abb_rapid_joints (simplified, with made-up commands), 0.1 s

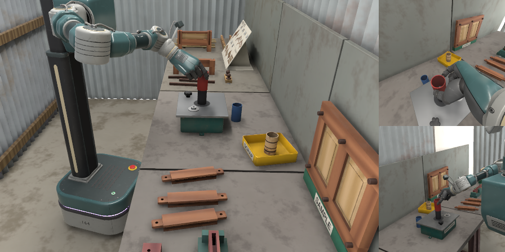R joints 90 46 -101 127 30 -75 142, 540 -37 206, 37 51 -78, 82 -57 2, 20, tips 19 23 124, 17 72 125, 7 44 63, -10 42 56, -22 42 51. Torso joints 572. Base. Camera 827 -1179 634, -24 84 -48, 96 29 1
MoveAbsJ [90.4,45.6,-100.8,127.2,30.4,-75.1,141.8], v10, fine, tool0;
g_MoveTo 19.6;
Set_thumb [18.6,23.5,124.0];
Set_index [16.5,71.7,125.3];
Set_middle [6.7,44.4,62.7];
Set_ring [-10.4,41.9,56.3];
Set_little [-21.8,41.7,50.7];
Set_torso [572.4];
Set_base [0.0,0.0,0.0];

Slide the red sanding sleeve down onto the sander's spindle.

MoveAbsJ [89.4,45.2,-101.4,126.7,29.9,-75.2,142.1], v100, fine, tool0;
g_MoveTo 4.5;
Set_thumb [20.2,64.6,105.9];
Set_index [21.9,28.4,105.4];
Set_middle [6.8,44.5,62.7];
Set_ring [-10.7,42.1,56.1];
Set_little [-21.0,40.9,51.2];
Set_base [0.0,0.1,0.0];
